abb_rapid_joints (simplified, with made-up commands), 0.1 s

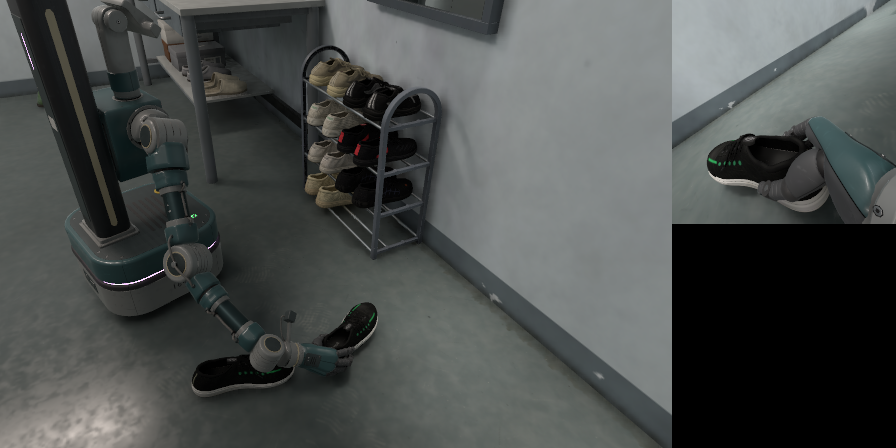R joints -20 32 70 43 105 -52 -27, 197 -707 68, 82 24 -52, 27 -96 -1, 65, tips 25 5 125, 22 88 129, 2 83 127, -15 80 123, -31 76 112. Torso joints 52. Base. Camera -405 -1289 1057, 58 58 -57, 72 -70 2
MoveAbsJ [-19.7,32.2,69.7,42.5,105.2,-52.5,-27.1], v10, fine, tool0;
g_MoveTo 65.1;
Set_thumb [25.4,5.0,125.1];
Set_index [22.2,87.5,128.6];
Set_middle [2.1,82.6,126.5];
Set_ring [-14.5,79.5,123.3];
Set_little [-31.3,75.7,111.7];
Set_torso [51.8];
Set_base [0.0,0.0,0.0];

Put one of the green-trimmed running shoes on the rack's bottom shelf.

MoveAbsJ [-23.4,30.7,69.6,51.2,104.0,-51.2,-19.3], v400, fine, tool0;
g_MoveTo 49.9;
Set_thumb [16.1,37.8,121.3];
Set_index [22.2,87.6,128.6];
Set_middle [3.7,68.3,123.4];
Set_ring [-12.4,65.0,120.4];
Set_little [-31.3,64.7,111.7];
